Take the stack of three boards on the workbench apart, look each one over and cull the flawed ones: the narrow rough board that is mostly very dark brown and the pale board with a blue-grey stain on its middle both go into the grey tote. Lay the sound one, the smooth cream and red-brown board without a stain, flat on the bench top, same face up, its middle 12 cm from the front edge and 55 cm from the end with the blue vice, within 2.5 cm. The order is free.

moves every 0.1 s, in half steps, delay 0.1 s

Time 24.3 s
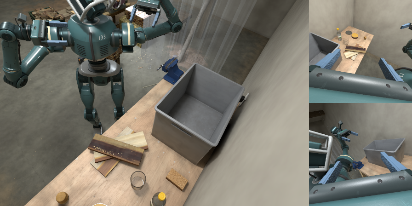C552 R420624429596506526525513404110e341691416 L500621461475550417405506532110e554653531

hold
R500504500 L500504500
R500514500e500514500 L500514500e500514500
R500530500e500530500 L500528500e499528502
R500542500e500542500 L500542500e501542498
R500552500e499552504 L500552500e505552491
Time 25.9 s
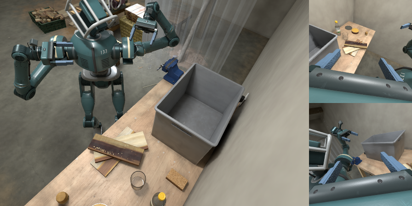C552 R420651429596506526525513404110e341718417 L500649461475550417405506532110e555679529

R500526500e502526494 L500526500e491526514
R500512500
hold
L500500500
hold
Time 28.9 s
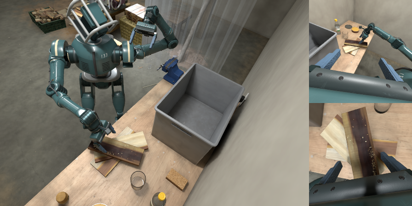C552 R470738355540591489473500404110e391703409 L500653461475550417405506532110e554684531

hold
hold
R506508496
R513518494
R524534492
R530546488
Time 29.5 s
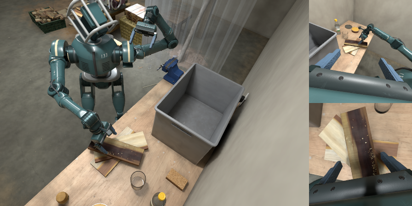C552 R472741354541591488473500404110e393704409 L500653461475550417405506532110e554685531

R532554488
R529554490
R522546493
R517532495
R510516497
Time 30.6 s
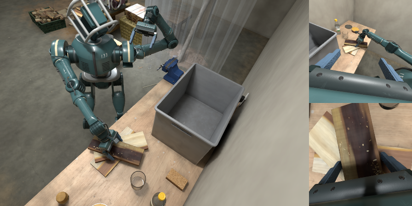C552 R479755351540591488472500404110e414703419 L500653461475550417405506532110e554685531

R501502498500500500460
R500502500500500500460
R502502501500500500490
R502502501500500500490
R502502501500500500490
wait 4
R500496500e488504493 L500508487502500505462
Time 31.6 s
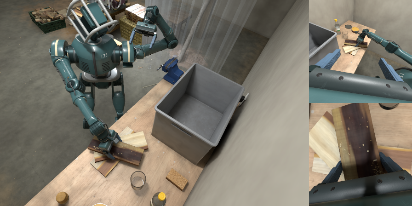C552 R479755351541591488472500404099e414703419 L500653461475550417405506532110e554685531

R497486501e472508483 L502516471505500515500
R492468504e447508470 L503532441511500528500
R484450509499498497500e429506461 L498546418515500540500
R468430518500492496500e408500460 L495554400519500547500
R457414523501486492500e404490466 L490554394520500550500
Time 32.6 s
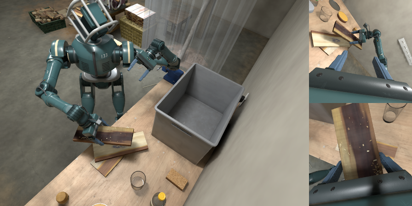C552 R462725361554584497494500400099e378704407 L494674420445543428425437521072e561705496

R425422541495470475500 L462542407517488551500
R430430538494472476500 L470546414517486551500
R437438536493474478500 L476550421517482547500
R454456526495482483500 L473544428511484534500
R473472516498490489500 L470534438506490519500
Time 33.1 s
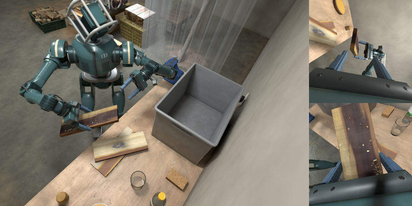C552 R446710370568573508517495402099e357706408 L485685399438529427455411503072e557717483

R489486507498494493500 L476520457
L486508475501498503500
L495502492
L499500497
hold
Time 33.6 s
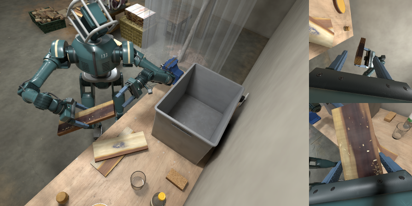C552 R442706372571569511522492403099e353707408 L480690389439525425463407499072e553722474

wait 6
L495502496
L485506490
L472510479498500499500
L464514472498500499489
L460514464
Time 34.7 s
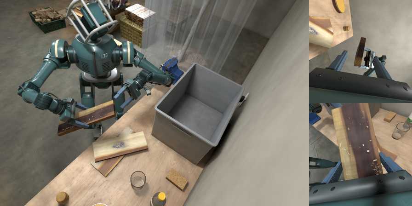C552 R442706372571569511522492403099e353707408 L477691386439525425463407499072e551723471

L461514462500500500483
L466514464
L473510471499500502494
L484506481
L491504490
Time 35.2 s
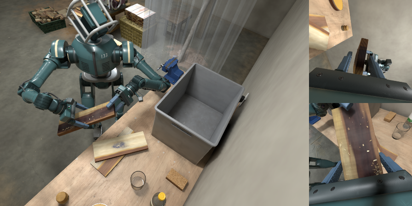C552 R442706372571569511522492403099e353707408 L467695377438525425463407500046e544726460

hold
hold
hold
L500500500500500500460
L500500500500500500460
L500500500501500498460
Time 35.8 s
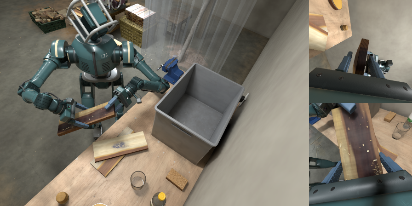C552 R442706372572569511522492403099e353707408 L466695376438524425464407500046e543727459

L500500500500500500464
hold
L499500502500500500500
hold
hold
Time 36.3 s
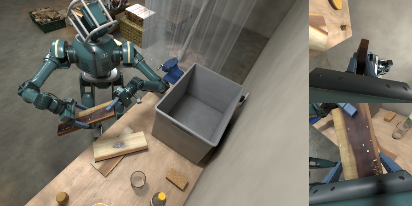C552 R442706372571569511522492403099e353707408 L466695376439524425463407500018e543727459

L500500500
hold
hold
R500500500500500500511
hold
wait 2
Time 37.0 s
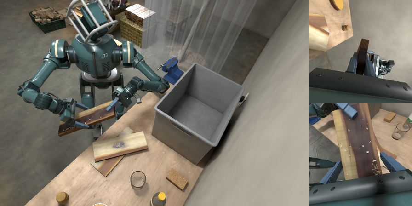C552 R442706372572569511522492403110e354707408 L466696376439526425462408499018e543727459

R496498500
R492494499
R480480497
R465466496
R449448494 L503494503
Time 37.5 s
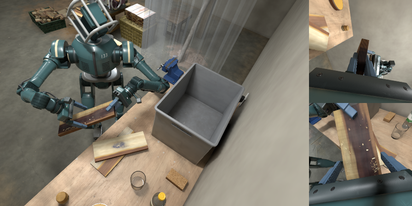C552 R439704371572569511522492403110e353706408 L466696376439526425462408499018e543727459

R435434491 L507488505
R438438490 L522480510497498501500
R458456493 L542468520497494497500
R478478496 L567458531496486492500
R492490499 L585456540497480486500
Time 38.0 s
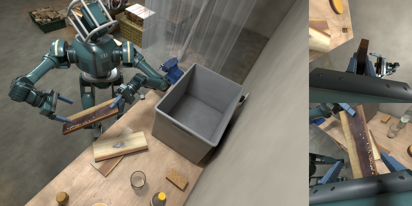C552 R426690369572569511522493403110e348699409 L472691379442527423459409499018e546724461

L595454544498476482500
L597450544497476486500
L595444544496478492500
L592440540497480497500
L590436538496482500500
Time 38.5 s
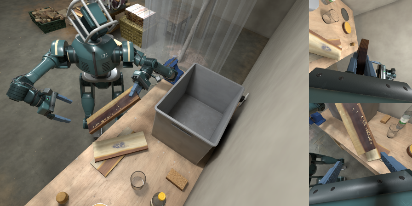C552 R425690369571569511522493403110e348698409 L497679390462534414447416490018e556713475

L589432537495482502500e520466556
L588430539494482504500
L586428538495482507500
L585430536495484509500
L587430536495484509500
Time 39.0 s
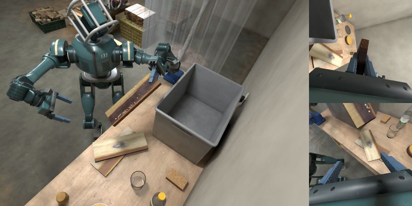C552 R425690369571569511522493403110e348698409 L520662400476532408450415484018e560704487

L588434539495484507500
L590440544496482505500
L592450545496482505500
L595456548495482502500
L598462551496482499500
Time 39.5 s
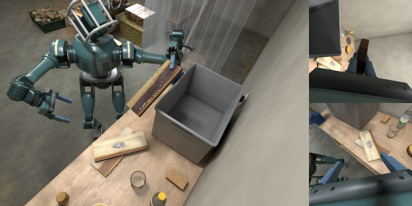C552 R425690369571569511522493403110e348698409 L544647411488530405456413478018e561699493

L599470554499480497500
L599478556501480496500
L601482557500480496500
L602488559500480494500
L601494561501480492500
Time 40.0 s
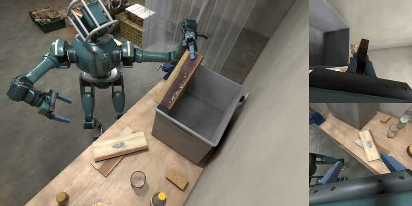C552 R425690369571569511522493403110e348698409 L570641426506531405456416469018e561696499

L599498560503480491500
L599502560503480491500
L595508559506480489500
L591514559507480488500
L568528547513486488500
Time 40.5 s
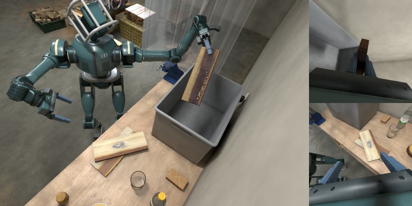C552 R425690369571569511522493403110e348698409 L596643442527536411454423455018e561694503

L540548530523492489500
L517560517533496491500
L511564517535498492500
L509566516535500492500
L512568519534500494500
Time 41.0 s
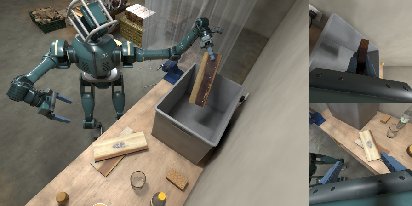C552 R425690369571569511522493403110e348698409 L605657450536555425450443434018e561695510

L512572519534500494500
L512576519534502494500
L513582522534502495500
L513588522533504497500e487496546
L510586519529502498500e487498542
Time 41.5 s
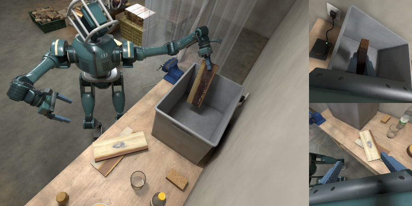C552 R425690369571569511522493403110e348698409 L609678455539575446447471420018e558694523

L506574513520502499500e485500539
L504556508511502500500e489500530
L500536504
L499522502
L499512502
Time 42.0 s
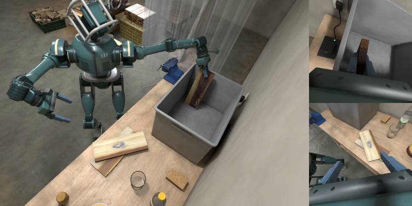C552 R425689369571569511522492403110e348697409 L610694457540580456445482418018e555694532

L498504499
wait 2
L499498502
hold
L499500502500500500524
hold
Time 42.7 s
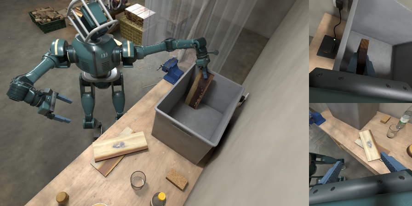C552 R425690369571569511522493403110e348698409 L610696457539581456445482418018e554694534

hold
L500500500
hold
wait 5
L499500497
hold
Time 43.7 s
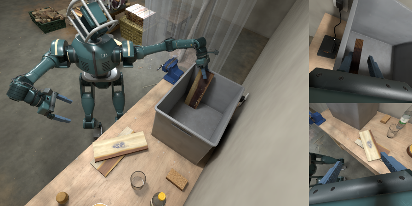C552 R425690369571569511522493403110e348698409 L610696457539581456445482418042e554694534

hold
hold
R501506496507504498500 L499498502
R503514492515510495500 L498492506
R503526486528516493500 L493480514499500497500
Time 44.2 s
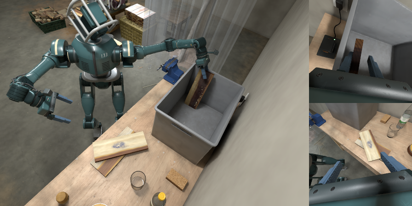C552 R426690368572568512520495402110e348698409 L610696457539581456445482418042e554694534

R504536482538520491500 L488468521497498497500
R505544481544524491500 L483456523498498495500
R506550479548524490500 L481446523496500494512
R506554477548524490500 L480442518494500493500
R509558476550524491500 L482444515494498493513
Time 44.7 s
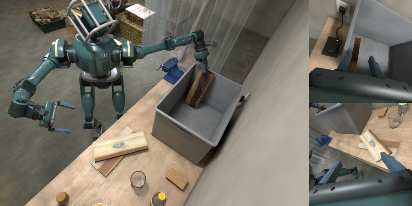C552 R427701363580556520502531405110e348705410 L606685463543578454445482418052e553693535

R510564474550524491500 L486456510e505500487
R510570474550522491500 L492470505499500497500e505502487
R512572474550522493500 L497486501e503502492
R512566474550522493500 L498494499498500499500e501500498
R509560476549522495500 Le499502502
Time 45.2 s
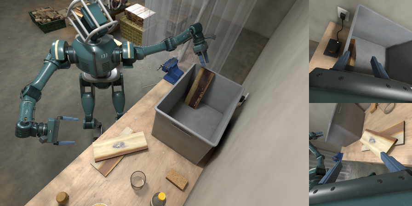C552 R430719357589539524488570430110e351717410 L604677465545575452445481419061e554693533

R506552477551520495500 L500500500
R506542479551520495500
R507538481551520495500
R513540481551520495500
R521548484549516495500
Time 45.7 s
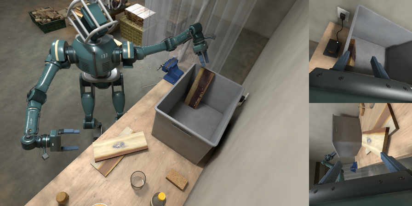C552 R432731351595524522482594472110e356724411 L603677465546575452445481419061e554693533

R529556491537512497500
R532554499522506499500
R525540503509502499500
R516522502
hold
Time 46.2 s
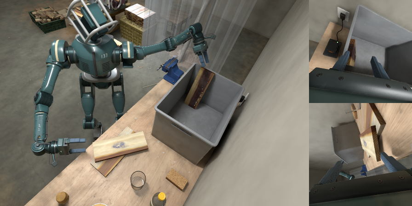C552 R438743350597517520483599497110e364728412 L603676465546575452445481419061e554693533

hold
hold
R504504500
R508510501
R514516503
R519522505
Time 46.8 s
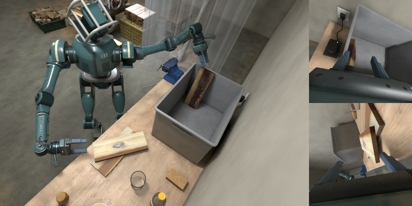C552 R440745350597517520483599496110e366729412 L603677465546575452445481419061e554693533

R526522505
R528520506
R532512506
R534508506
R541508509
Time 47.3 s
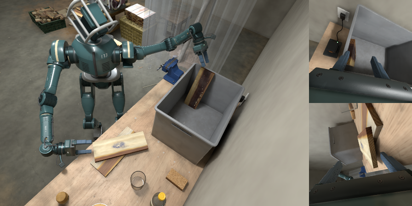C552 R445749351597517520483599496109e370730412 L603676465546575452445481419061e554693533

R543508510
R545508510
R541508509
R533504508
R523502506
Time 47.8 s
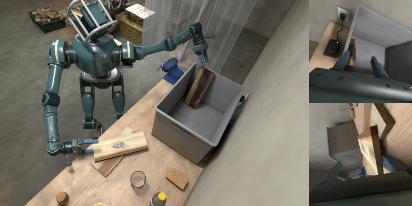C552 R454749353596518520483598496109e374730412 L603676465546575452445481419061e554693533

R516502504501502498460
R508502503501502498460
R506500502501500498460
R500496500501500498460
R500498500500500500460
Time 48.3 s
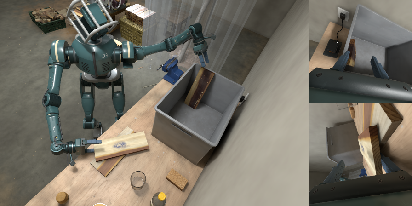C552 R457749354597518519483598496089e375731412 L604677465546575452445481419061e554693533

R500500500500500500460
R500498500500500500460
R500498500500500500460
R500500500500500500460
R500500500500500500460
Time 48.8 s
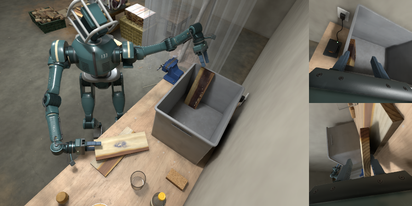C552 R457749354597517519483598497044e375731412 L603677464546575452445481419061e554693533

R500498500500500500465
hold
hold
hold
hold
hold
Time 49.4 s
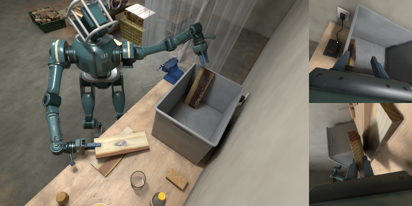C552 R457749354597517519483599497016e375731412 L604677464546575452445481419061e554693533

R498494499 L485498494497502503511
R496484500 L464494487490504505500
R491462501 L431488474481510510500
R487438501498498493500 L399482462470514517500
R481406506499494485500 L379482453466518524500
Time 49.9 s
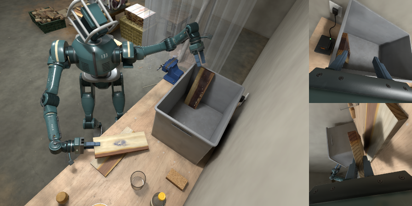C552 R456744354596520519481598496016e372730412 L593675460539572443443470424072e553694535

R472388511501492481500 L373482446462522527500e499526508
R468378516499490474500 L368486441464526529500
R469380520498488470500 L369490439465528532500
R475382527500486466500 L375500434468530535500
R483380530498486465500 L383506431469532538500
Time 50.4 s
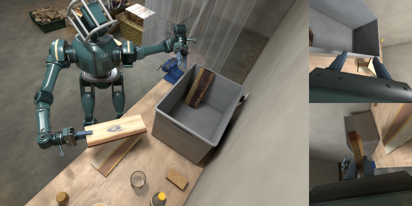C552 R449716357596502528500600494016e366725411 L560671446508555417442435451072e552700538

R490390533498488465500 L389512431471536538500e499520497
R495404530499490468500 L395514431475538540500e504518489
R499436521500492477500 L398514430477540538500e510514478
R500462511499494485500 L399516428479542535500
R500484504501498492500 L395514427480542531500
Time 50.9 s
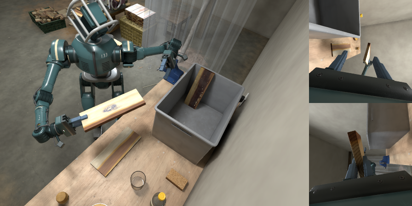C552 R447693364591480537524597494016e366724410 L532675428465531412459410485072e553704536

L397510426481540527500
L413510429487530519500
R500498500 L434510437492518510500
R499498502502500494500 L458506457496508505500
R499496502 L479502477
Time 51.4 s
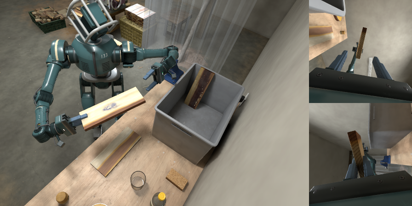C552 R447692365590479538525597494016e366724410 L510678410438512422474404505072e559701522

L493502491
hold
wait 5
R502496501
hold
R500496500
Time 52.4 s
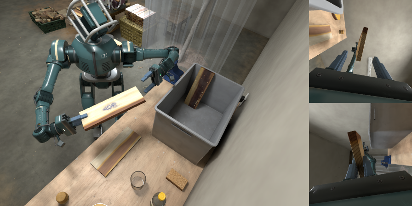C552 R447692365590478538526596494016e366724410 L508678408438512422475403506072e559700518

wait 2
L493500495
L485502488
L472504477
L463506467498500499489
L459508461
